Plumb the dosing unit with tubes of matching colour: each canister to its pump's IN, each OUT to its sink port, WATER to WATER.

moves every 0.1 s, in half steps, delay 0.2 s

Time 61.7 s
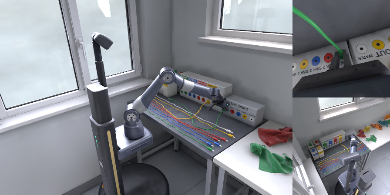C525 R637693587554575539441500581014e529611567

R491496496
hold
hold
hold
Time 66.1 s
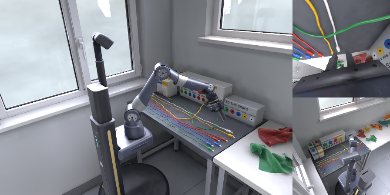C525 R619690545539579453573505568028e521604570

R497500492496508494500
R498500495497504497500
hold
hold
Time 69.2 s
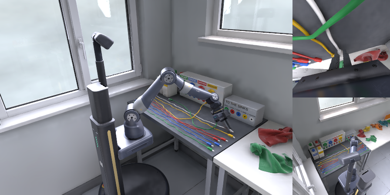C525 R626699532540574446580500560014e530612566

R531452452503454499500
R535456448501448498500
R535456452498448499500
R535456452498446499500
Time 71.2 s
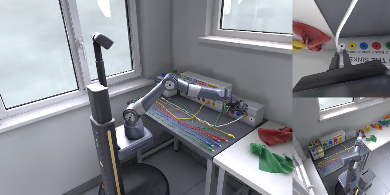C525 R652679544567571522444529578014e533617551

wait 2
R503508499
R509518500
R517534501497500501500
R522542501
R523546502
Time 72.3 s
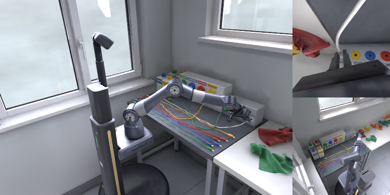C525 R659692544566572521444529577014e540626551

R509498509
R507498508
R505498504
hold
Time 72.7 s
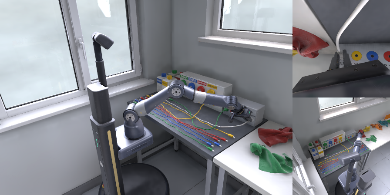C525 R662693546566572521444529577014e542629551

hold
hold
R504496506501500498500
R508496510502500496500
R514496513
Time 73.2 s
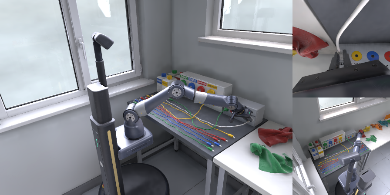C525 R662693546566572521444529577014e543630552

R518494517503498497500
R518494517504498495500
R521494521
hold
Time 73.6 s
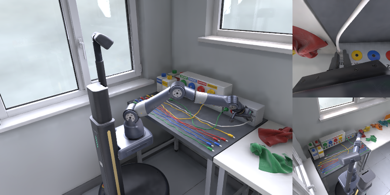C525 R664693547566572522444529578014e544632552

hold
hold
hold
R507494510502500496500
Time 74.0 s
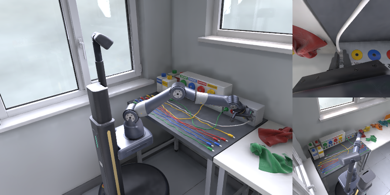C525 R665693548566572522444528578014e545633552

R498494504499500497500
R494494499498500499500
R490494498499500502500
hold
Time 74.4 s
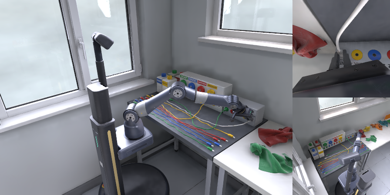C525 R665693548566572521444529578014e544632553

hold
R496496500500500500500 B500500500
hold
hold
hold
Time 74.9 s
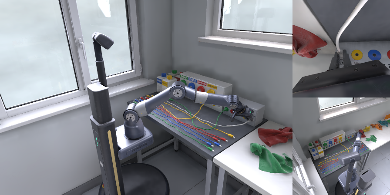C525 R665693548566572520445529578014e544632553

R497496501
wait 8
R496496500500500500514
R493494497
R491494496500498500500
hold
R490494498
hold
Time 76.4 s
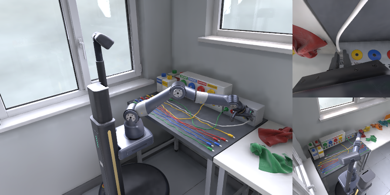C525 R665693548566572520444529578015e544632553

hold
R498500499
hold
hold
R494494499
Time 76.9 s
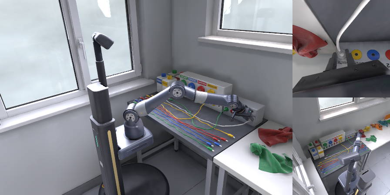C525 R664692547566573520444529578028e544631552

R486484496
R475472493500502500500
R463462490501506503500
R455464488505514509500
R456478486507526514500
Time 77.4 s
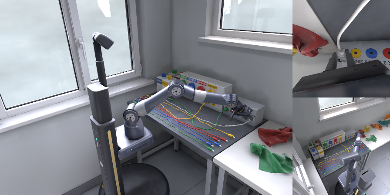C525 R661690547566573520444529578028e541627552

R456494486509536519500
R456504486510544522500
R455508484510548522500
R457508484506550520500
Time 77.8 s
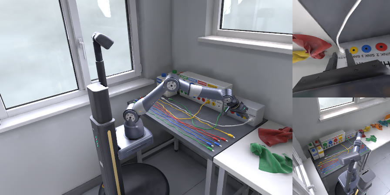C525 R652685544562578512457520588028e535619554

R457508484506552516500
R457506484504552511500
R455506484501552507500
R453506483500554504500
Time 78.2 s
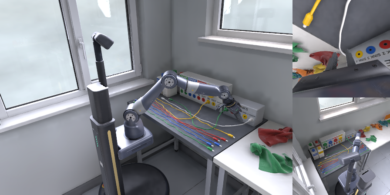C525 R642687540551586495491511599028e531614557

R456506482498556499500
R454506481498556495500
R455504484496552489500
R454502481496552485500
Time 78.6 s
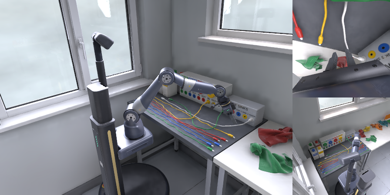C525 R633688536543587476530511595028e527610561

R453502483496550480500
R457504484495546478500
R463502485497538479500
R474500490497526483500
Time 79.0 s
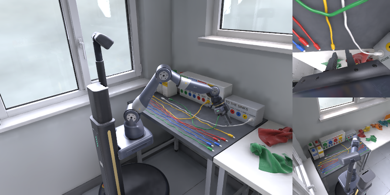C525 R623689532540581457565508576028e522606564

R485500493498516490500
R493502497500508496500
R495500497499504497500
hold
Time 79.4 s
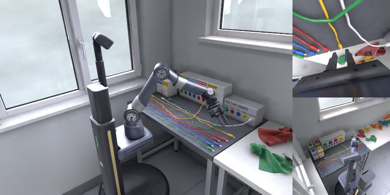C525 R617689530540575447579501561028e520604565

hold
hold
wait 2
R504506491
R513516482
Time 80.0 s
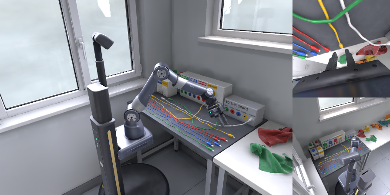C525 R617690530540574446580500560028e520603566

R522526471
R528534462
R525534465500502500500
R519532473
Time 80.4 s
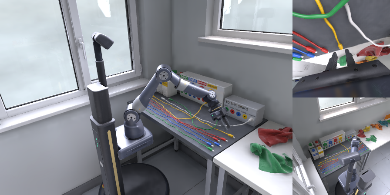C525 R621694525540574446580500560028e523606564

R509526486
R502520492
R499514497
R500508500
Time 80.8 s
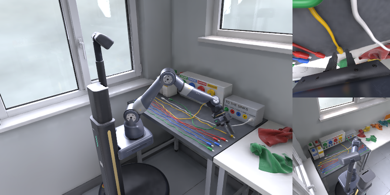C525 R624701520539574446581500559028e529612561

hold
hold
R498500499
hold
hold
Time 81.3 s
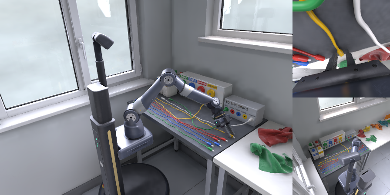C525 R624703520539574446581500559028e530613561

hold
R497498501500500500472
hold
hold
R500498500
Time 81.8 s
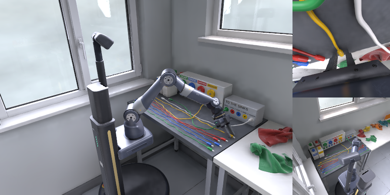C525 R624703520539574446581500559023e530613561

hold
hold
R498494499
R498484499
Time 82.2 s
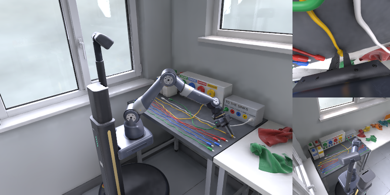C525 R624703520539574446581500559014e530613561

R499470502502498501500
R500456504501496503500
R505454509503490508500
R512462517506482516500
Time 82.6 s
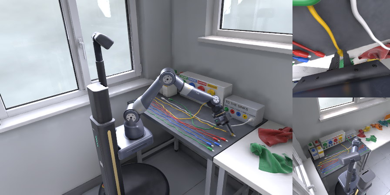C525 R624698520540575447580500560014e529611561

R518472524508472521500
R522480532511464523500
R523486535514458522500
R523486535513454519500
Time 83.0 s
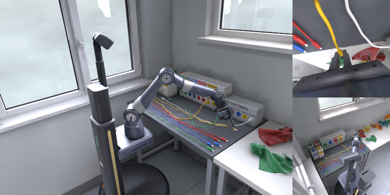C525 R627691524537582456569507572014e528610561

R524486533514452513500
R522484532514452509500
R522484530513452506500
R522484532511450501500
